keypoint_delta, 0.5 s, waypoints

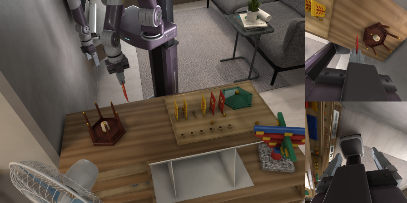R -466 826 1260, -1 100 0, -64 -1 77, 94. L -215 689 860, 2 100 1, -92 2 -39, 3. Base. Camera 996, -7 70 71, 100 10 0

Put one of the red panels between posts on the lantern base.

R500500500500500500500500500 L430562471503500499494501497 B500500500
